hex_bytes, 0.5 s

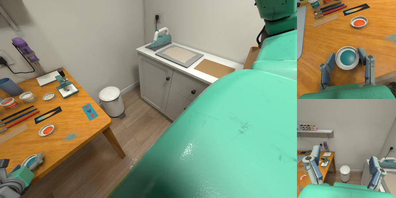R 32 -60 472, -73 7 67, 67 19 71, 116. L -489 501 100, -49 57 66, 80 0 60, 62. Base. Camera 1269, 0 74 67, 100 0 0

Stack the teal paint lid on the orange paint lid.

800800800800800800000A5E9159157467FF88E849800800800
